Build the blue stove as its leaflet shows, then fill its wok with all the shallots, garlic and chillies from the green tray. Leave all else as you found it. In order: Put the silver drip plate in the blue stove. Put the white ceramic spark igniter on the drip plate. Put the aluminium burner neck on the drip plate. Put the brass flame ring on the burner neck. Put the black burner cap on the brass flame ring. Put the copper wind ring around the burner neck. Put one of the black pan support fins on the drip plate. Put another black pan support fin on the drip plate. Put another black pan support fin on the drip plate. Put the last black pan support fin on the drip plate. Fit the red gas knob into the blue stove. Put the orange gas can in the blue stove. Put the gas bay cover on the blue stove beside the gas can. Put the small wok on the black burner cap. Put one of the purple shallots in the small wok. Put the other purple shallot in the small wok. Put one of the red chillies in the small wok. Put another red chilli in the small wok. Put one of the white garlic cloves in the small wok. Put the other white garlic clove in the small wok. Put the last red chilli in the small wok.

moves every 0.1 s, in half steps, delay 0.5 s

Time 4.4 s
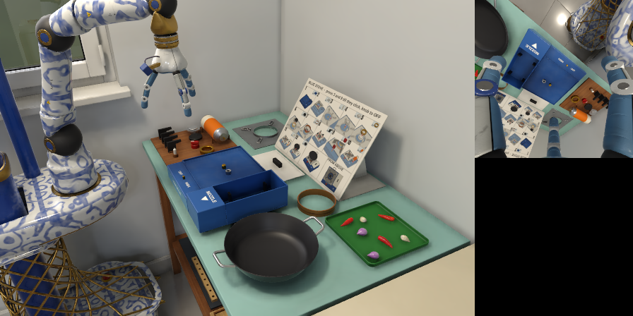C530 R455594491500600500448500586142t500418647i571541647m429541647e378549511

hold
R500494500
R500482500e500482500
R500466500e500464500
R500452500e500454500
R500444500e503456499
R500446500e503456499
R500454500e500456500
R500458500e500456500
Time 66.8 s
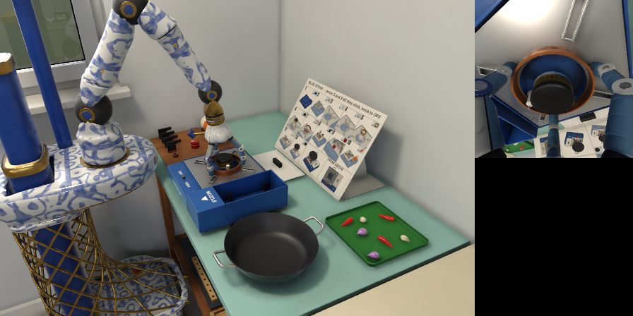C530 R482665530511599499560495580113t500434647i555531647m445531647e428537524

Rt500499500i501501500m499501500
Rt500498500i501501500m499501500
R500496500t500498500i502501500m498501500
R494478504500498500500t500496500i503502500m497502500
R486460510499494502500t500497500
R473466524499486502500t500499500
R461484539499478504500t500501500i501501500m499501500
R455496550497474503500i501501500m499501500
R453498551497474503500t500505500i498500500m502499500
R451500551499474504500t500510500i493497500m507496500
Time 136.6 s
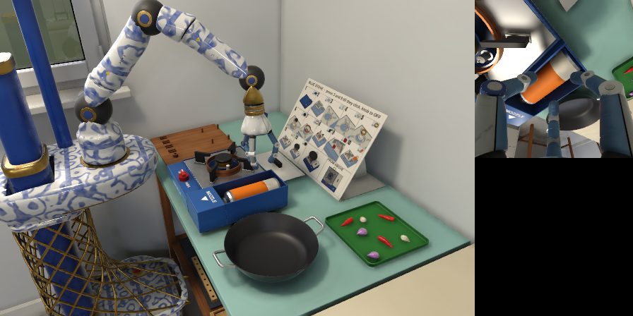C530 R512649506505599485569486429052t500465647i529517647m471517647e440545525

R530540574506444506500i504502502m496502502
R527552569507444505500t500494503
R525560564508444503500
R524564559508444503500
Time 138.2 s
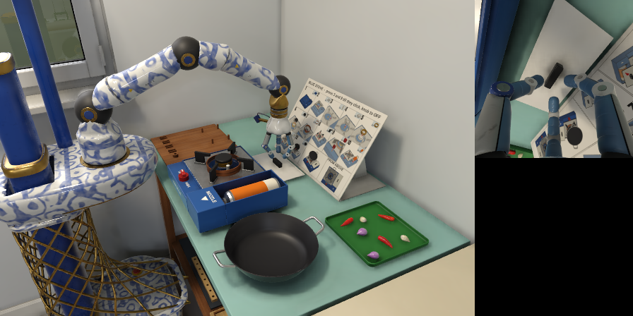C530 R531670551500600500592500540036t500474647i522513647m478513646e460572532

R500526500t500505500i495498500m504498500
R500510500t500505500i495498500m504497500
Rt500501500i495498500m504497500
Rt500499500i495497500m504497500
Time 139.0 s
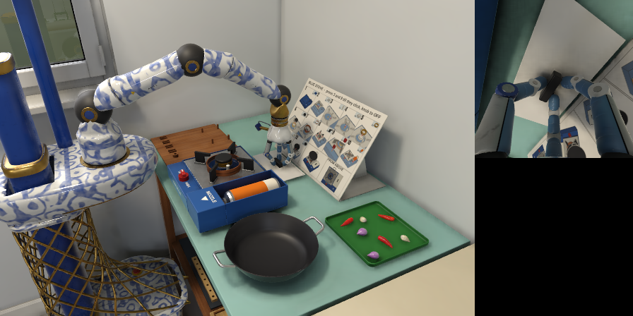C530 R531679553500600500592500538024t500480647i517510647m482510647e463578533

Rm505497499
Rm506496499
Ri501500500m506496499
Rm505496499
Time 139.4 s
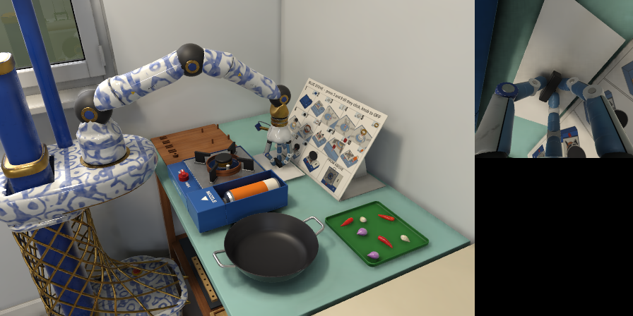C530 R531679553500600500592500538018t500479647i512507647m486508647e463577533

Rt500507497i494496497m507495495
Rt500515494i485491491m515490489
Rt500521490i478487485m521486482
Rt500520490
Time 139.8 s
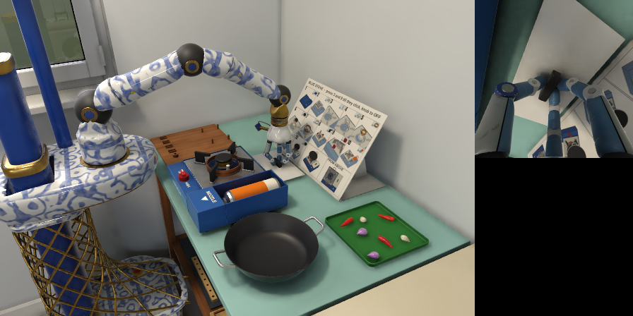C530 R531679553500600500592500539015t500479647i512507646m491506647e463577533

Rt500520490i481488486m520485483
hold
hold
R500474500
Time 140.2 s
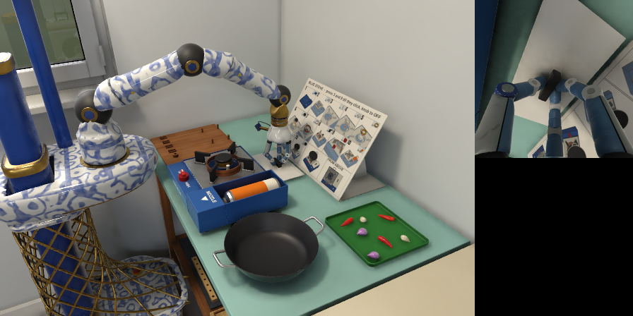C530 R531679553500600500592500539009t500480647i509505645m496505646e463577533

R499446497500502500500e489472490
R496414492500514500500
R493396483498528499500
R487388470496544499500
R481396457496558501500
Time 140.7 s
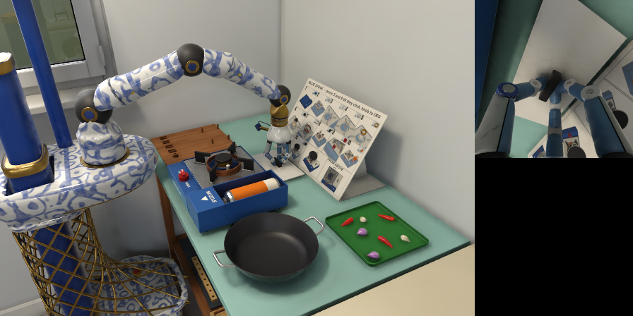C530 R531679553500600500592500538007t500481646i507505644m496505645e463577533

R472422435496566501500
R465450418496566499500
R456476400496566499500
R451492390496566499500m519486484
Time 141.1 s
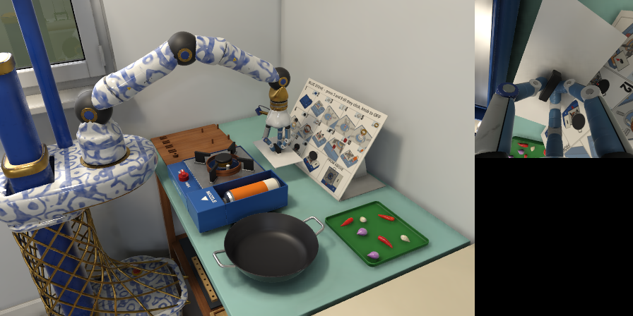C530 R530661550501600499597499526007t500481646i507505644m496505645e458568531

R451498386496568499500
R451498386497566497500
R451498386495566496500
R450500387494566498500
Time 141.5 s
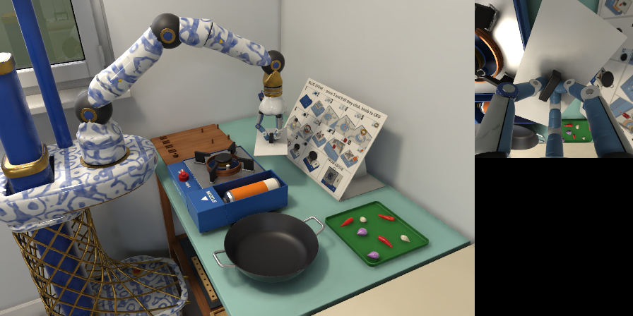C530 R524646536501600496598498480007t500481646i507505644m497505645e449555529

R454508395496562499500
R461518410496554499500
R475528438496536499500
R486530468498520499500
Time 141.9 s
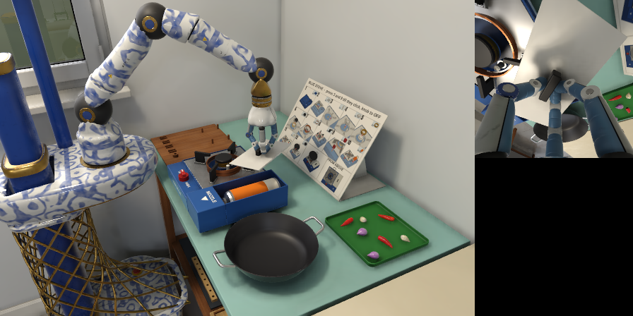C530 R514646512501600494577495437007t500481646i507505644m496505645e441547523

R494520487498508499500
R497506497498502499500
hold
hold
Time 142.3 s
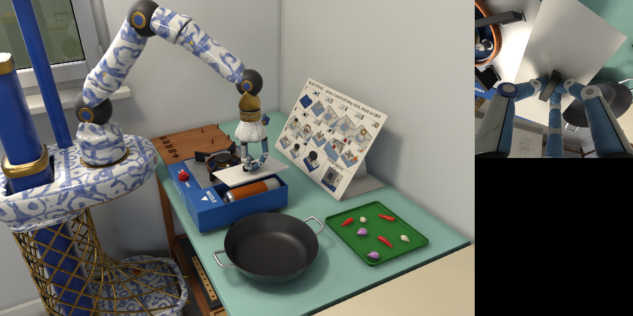C530 R504649492500600491544492411007t500481646i507505644m496505645e438544518

hold
hold
R502498501
hold
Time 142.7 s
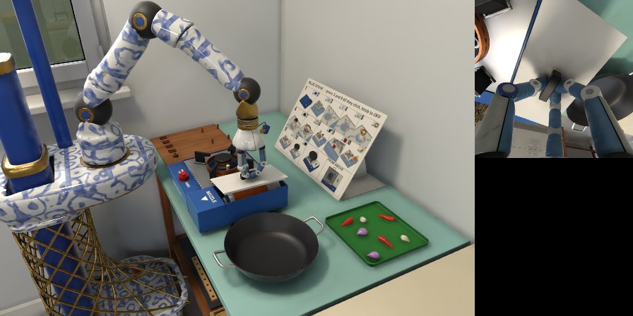C530 R503652489500600490539491408007t500481646i507505644m496505645e439545517

Rm518485485
R499498502
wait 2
R499510497508502503500
R499520496513504506500
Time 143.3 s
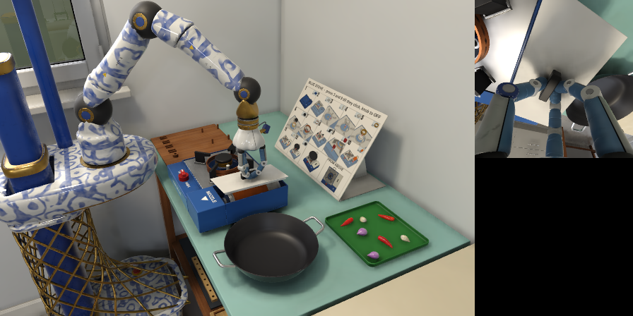C530 R503652489500600490539491408007t500481646i507505644m496505645e439545517

R500522494511504506500
R501516498
R501510504
R501506509
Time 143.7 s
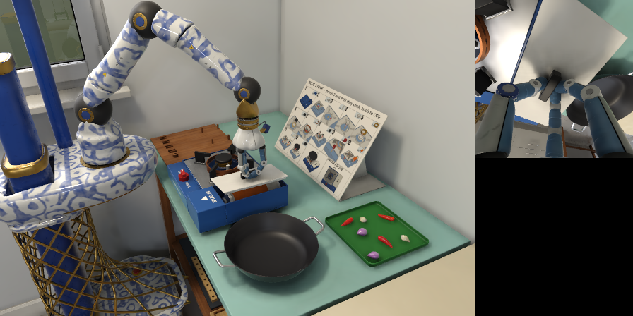C530 R503652489500600491539492408007t500481646i507505644m496505645e439545517

R503502510
R502500507
R501502504501500496500
R499506504504500495500
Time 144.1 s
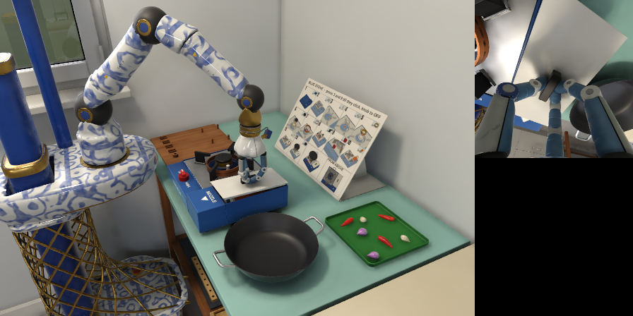C530 R503657489496600497537498407007t500481646i507505644m496505645e442548514

R499508502510500497500
R500510500513500500500e502506471
R499512497512500502500
R499510496510500501500
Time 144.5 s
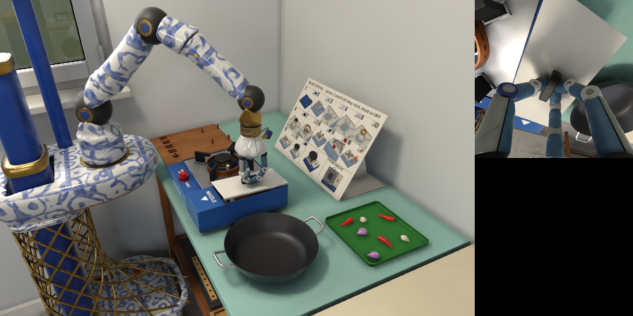C530 R504657490497600497537498407007t500481646i507505644m496505646e442549515

hold
Rt500520489m520485483
R500504500
hold
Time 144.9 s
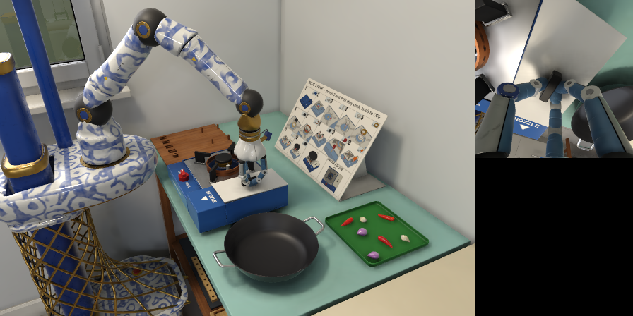C530 R504659490498600503537503407007t500481646i507506644m496506646e442549511

Rt500515492i486491490m515488488
Rt500505498i495497497m506496497
R500502500t500499500i500501500m499500500
Rt500499500i501501500m499501500
Rt500499500i501501500m498501500
Rt500498499i501501499m498501500
R500498500t500495500i506503500m492503501
R498476499502496501500t500491500i511506501m480509501
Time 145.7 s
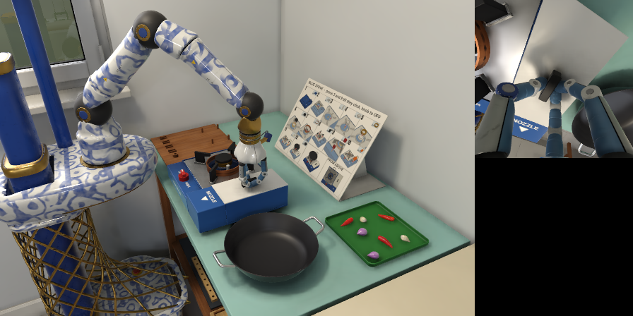C530 R503660489498600506537506407009t500479647i508506645m496506646e443550509

R495456502504486499500t500494500i511505502m477509501
R487462514510466497500t500498500m487505501
R478480528516446497500t500503500i503501501m498499501
R473490535520436496500t500505500
R473492535521432495500t500502500i498499500m502499500
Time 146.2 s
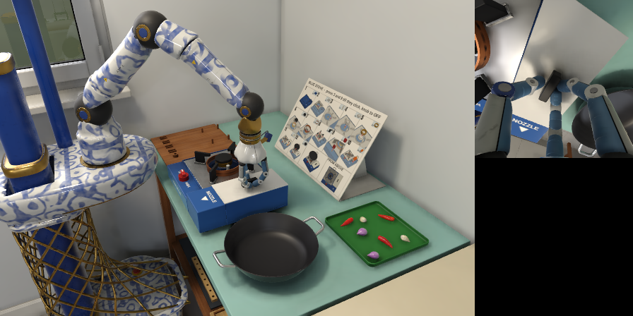C530 R503659489498600506537507407019t500475646i512508644m492508645e443550509

R472492537523430495500t500507498i490494496m510495496
R472492537523430495500t500502499i497498499m504498498
R474492538522432493500t500507497i492495496m510494496
R472492537523432489500t500498501i506503502m496502502
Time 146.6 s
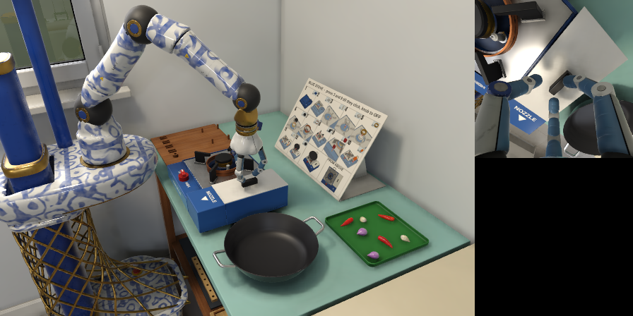C530 R500653494497599514562513423037t500473646i521512646m476514647e438546507

R472492537525434488500
R472490537528434486500t500496502
R472492537529434485500
R472492537527436484500
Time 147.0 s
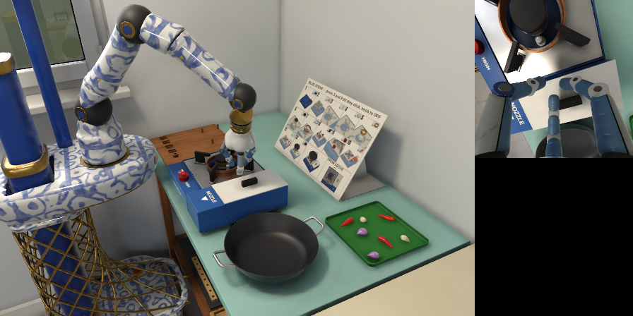C530 R494651502491596526592518465024t500478645i516509644m483510645e435545502

R472492537528438480500e487506470
R472492537531440477500
R471492534533440473500
R470492536533440473500
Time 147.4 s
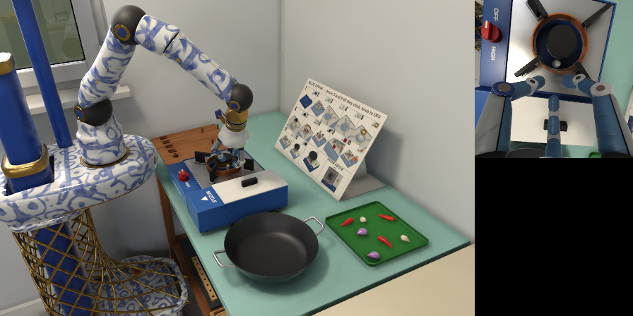C530 R488649510485592537598510515032t500476646i521512646m479512646e432545498

R472492537533442471500
R472492537534444469500
R472492537535446468500
R470492536535448466500
